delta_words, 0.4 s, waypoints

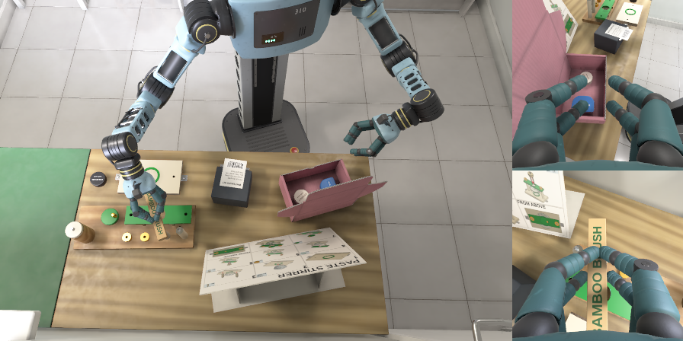R -289 957 256, 27 74 -62, -92 -1 -40, 0, tips 19 -4 130, 19 9 130, -19 19 131, -19 -20 131. L 292 909 453, -77 58 -26, -32 0 95, 24, tips 19 20 131, 19 -20 131, -19 -20 131, -19 20 131. Base. Camera 1136, 0 93 38, 100 0 0

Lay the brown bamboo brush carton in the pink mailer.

R right 180 down 3 away 48 tipnear 2 ccw 30 tipright 2t500502499i500497498m500495498r500505499 L right 63 up 104 near 105 cw 2 tipleft 1 open 1t500499500i500500500m500500500r500500500 B500500500
